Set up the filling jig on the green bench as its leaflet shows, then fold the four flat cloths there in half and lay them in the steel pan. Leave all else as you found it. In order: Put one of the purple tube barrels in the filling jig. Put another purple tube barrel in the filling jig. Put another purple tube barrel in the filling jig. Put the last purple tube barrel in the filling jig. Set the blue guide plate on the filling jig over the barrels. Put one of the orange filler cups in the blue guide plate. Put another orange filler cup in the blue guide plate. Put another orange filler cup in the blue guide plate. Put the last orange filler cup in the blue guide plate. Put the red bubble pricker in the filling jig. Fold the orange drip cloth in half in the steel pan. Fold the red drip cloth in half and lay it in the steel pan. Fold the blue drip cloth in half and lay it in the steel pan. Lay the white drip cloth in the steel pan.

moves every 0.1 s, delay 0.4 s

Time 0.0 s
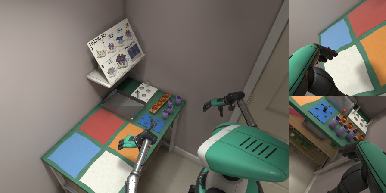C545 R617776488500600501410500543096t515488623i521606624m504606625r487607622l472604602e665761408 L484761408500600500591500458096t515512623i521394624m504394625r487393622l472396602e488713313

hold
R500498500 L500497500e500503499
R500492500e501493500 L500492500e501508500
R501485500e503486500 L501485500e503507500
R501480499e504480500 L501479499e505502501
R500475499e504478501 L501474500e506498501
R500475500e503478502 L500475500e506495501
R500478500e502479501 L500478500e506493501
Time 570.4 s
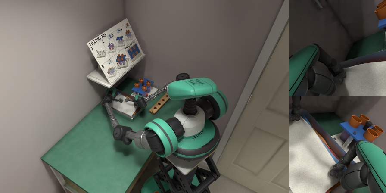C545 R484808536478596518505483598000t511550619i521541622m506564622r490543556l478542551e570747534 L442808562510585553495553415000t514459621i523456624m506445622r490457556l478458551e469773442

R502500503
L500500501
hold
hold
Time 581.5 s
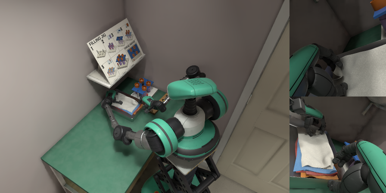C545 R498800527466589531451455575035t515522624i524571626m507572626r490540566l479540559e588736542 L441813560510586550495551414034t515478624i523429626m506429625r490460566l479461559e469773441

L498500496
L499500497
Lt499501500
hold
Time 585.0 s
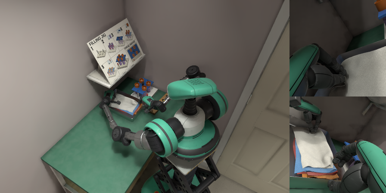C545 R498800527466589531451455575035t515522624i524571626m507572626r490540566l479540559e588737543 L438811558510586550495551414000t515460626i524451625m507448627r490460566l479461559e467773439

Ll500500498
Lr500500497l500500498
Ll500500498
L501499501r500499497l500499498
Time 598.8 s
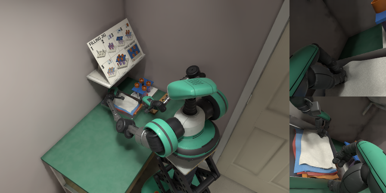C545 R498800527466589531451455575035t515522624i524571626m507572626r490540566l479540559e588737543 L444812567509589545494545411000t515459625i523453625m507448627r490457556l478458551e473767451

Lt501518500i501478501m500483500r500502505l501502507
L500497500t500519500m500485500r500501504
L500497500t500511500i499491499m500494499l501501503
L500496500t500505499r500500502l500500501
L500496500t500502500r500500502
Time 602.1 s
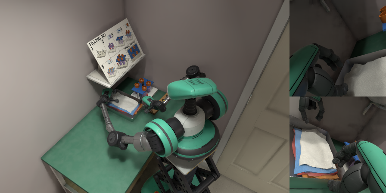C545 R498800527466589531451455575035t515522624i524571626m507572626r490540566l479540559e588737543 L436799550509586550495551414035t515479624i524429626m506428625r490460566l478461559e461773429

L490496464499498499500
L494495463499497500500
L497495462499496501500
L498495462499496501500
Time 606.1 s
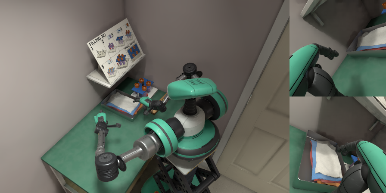C545 R493786509466590527440457568096t515488623i524606624m507606625r490540566l479540559e579729540 L434785475492590543523543413096t515512623i524396625m506394625r490460566l478461559e461718359

R496495487500498500500 L501497498500499500500
R497497490500498500500 L501498498
R498497493 L500498499
R499498495500499500500 L500499499
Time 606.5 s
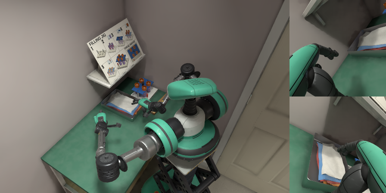C545 R491784502466591526436458565096t515488623i524606624m507606625r490540566l479540559e575729538 L434783474492590543523543413096t515512623i524396625m506394625r490460566l478461559e463717358

hold
hold
hold
hold
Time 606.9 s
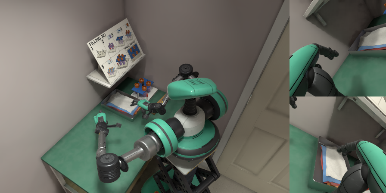C545 R490782497465590525435458563096t515488623i524606624m507606625r490540566l479540559e572729537 L434782473491590543524543413096t515512623i524396625m506394625r490460566l478461559e463716357

hold
hold
hold
hold
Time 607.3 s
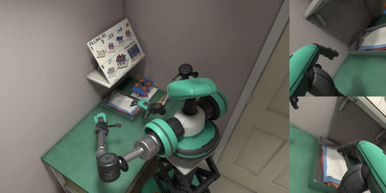C545 R490782497465591525434458563096t515488623i524606624m507606625r490540566l479540559e571729536 L434782473491590543524543413096t515512623i524396625m506394625r490460566l478461559e463716357

hold
hold
hold
hold
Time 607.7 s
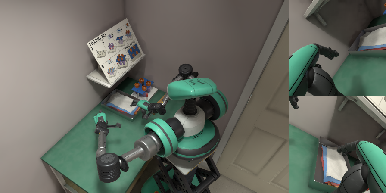C545 R490782497465591525434458563096t515488623i524606624m507606625r490540566l479540559e571729536 L434782473491590543524543413096t515512623i524396625m506394625r490460566l478461559e463716357

hold
hold
hold
hold
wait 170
done
